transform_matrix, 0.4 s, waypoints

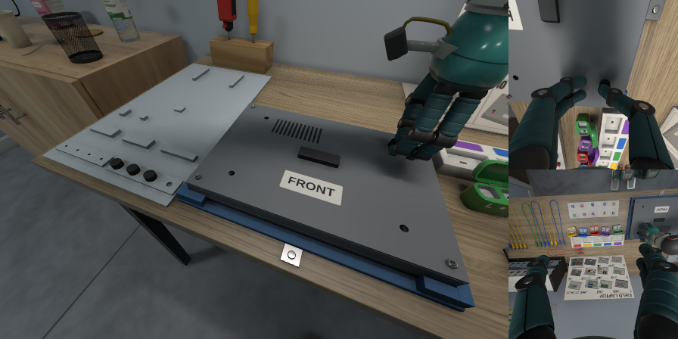R 397 -388 485, 0 0 -100, 0 100 0, 126, tips 0 -75 146, 12 74 147, -12 74 147. L 457 -97 57, -3 -1 -100, 100 0 -3, 16, tips 0 15 144, 12 -17 146, -12 -18 146. Base. Head 22 49. Camera 178 29 236, 61 24 -75, 37 -93 0
right matrix: -1.000 0.001 0.004 0.397 0.001 1.000 0.001 -0.388 -0.004 0.001 -1.000 0.485; gripper: 0.126; thumb: 0.000 -0.075 0.146; index: 0.012 0.074 0.147; middle: -0.012 0.074 0.147
left matrix: -0.004 1.000 -0.028 0.457 1.000 0.004 -0.007 -0.097 -0.007 -0.028 -1.000 0.057; gripper: 0.016; thumb: 0.000 0.015 0.144; index: 0.012 -0.017 0.146; middle: -0.012 -0.018 0.146
base: 0.000 0.000 0.000
head: 0.379 0.851

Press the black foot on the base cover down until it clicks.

right matrix: -1.000 0.001 0.004 0.398 0.001 1.000 0.003 -0.388 -0.004 0.003 -1.000 0.485
left matrix: -0.001 0.999 -0.039 0.455 1.000 0.001 -0.003 -0.096 -0.003 -0.039 -0.999 0.038; gripper: 0.024; thumb: 0.000 0.024 0.148
